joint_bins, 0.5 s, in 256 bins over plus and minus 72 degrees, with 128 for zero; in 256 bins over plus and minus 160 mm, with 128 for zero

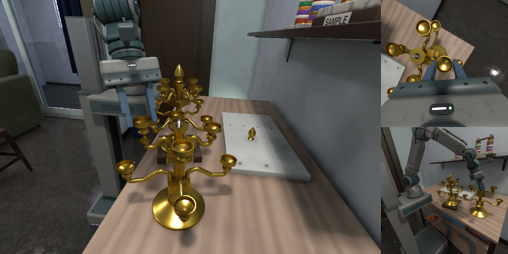R joints 66 26 -4 99 16 34 -24, 298 -541 274, 25 -30 -92, -83 -55 -4, 41. Torso joints 577. Base. Camera 439 -885 439, -9 89 -45, 99 12 3

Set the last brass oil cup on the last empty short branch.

127 130 128 128 128 126 128 72 128 128 128 128
